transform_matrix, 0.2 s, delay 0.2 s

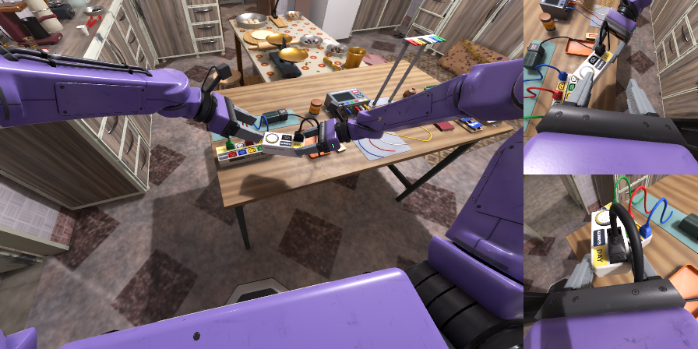R 540 -227 155, 33 78 -54, 92 -38 1, 65. L 508 -67 275, 5 -80 -60, -100 -6 0, 60. Camera 121 -14 612, 57 -11 -82, -19 -98 0
right matrix: 0.196 0.923 0.330 0.540 0.499 -0.384 0.777 -0.227 0.844 0.013 -0.536 0.155; gripper: 0.065
left matrix: 0.039 -0.998 0.047 0.508 -0.601 -0.061 -0.797 -0.067 0.798 0.003 -0.602 0.275; gripper: 0.060

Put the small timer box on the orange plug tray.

right matrix: 0.355 0.721 0.595 0.556 0.381 -0.693 0.612 -0.302 0.853 0.010 -0.521 0.158; gripper: 0.055
left matrix: 0.040 -0.998 0.047 0.508 -0.601 -0.061 -0.797 -0.067 0.799 0.003 -0.602 0.275
